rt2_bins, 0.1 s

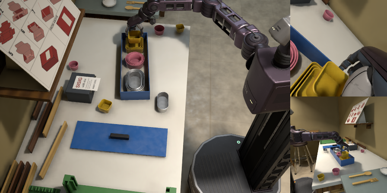R 518 -526 103, 0 0 -100, 99 -11 0, 39, tips 13 4 104, 13 73 106, 5 38 53, -8 35 48, -18 35 43. Base. Camera 636 701 1196, -9 -60 -79, -99 14 0

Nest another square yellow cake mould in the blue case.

0 128 128 123 128 128 128 182 128 128 128 128 128 128 128 128 128 128 128 128 128 128 128 128 128 128
